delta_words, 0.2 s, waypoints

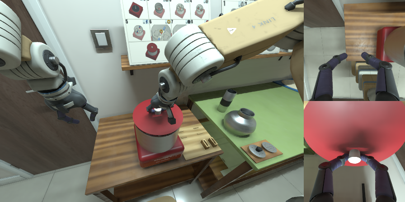R 28 313 332, -13 87 48, -97 0 -25, 24, tips 0 -20 145, 0 20 146. L -254 290 255, -8 97 23, 96 2 27, 35, tips 0 26 146, 0 -26 147. Base. Head -14 38. Camera 615, 0 62 79, 100 0 0

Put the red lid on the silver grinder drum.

R left 1 down 7 away 1 tipaway 0 close 15t500520492i500471487 L right 0 open 1i500500500 B500500500 E500500
